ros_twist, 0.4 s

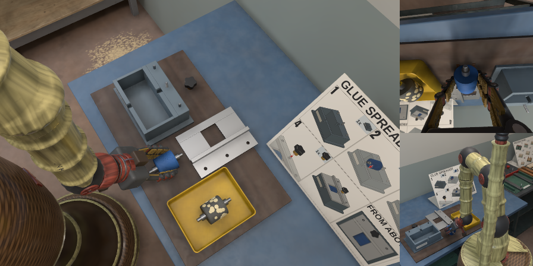R 457 -203 43, 58 -18 -80, 29 96 0, 55. Camera 328 -406 832, 31 22 -92, 66 -75 4

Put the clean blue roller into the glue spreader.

twist: {linear: {x: 0.003, y: 0.002, z: 0.091}, angular: {x: 0.00, y: 0.00, z: 0.00}}
gripper: {position: 0.042}
